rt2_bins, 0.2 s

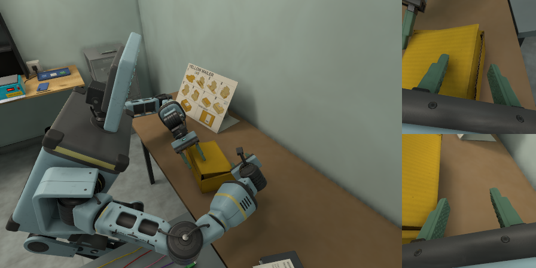R 662 -42 97, 9 90 -43, 85 15 50, 60. L 477 -21 102, 36 -72 -60, -92 -17 -35, 58. Base. Camera 386 -755 783, 12 80 -59, 98 -17 -3

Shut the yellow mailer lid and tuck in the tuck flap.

0 125 109 149 125 125 124 116 126 128 121 126 141 128 122 128 128 128
